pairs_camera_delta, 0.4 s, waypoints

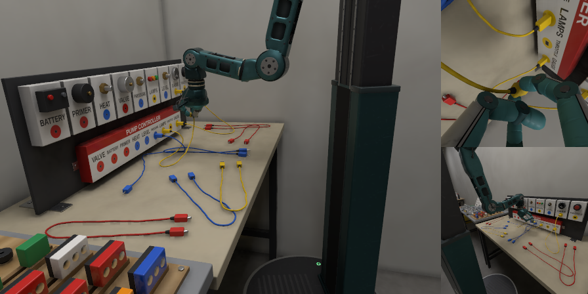R -110 -124 1208, -19 49 85, -25 -86 44, 23, tips 0 27 114, 14 8 150, -14 8 150. Base. Camera 372, -5 -95 -30

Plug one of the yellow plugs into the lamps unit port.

position x=-26 y=-32 z=-14 rotation rx=-1.1 ry=-27.0 rz=-8.1 grip=-15 thumb thumb_x=+0 thumb_y=+0 thumb_z=-1 index index_x=-18 index_y=-11 index_z=-12 middle middle_x=+18 middle_y=-11 middle_z=-12 | base forward=+0 left=+0 turn_left=+0.0
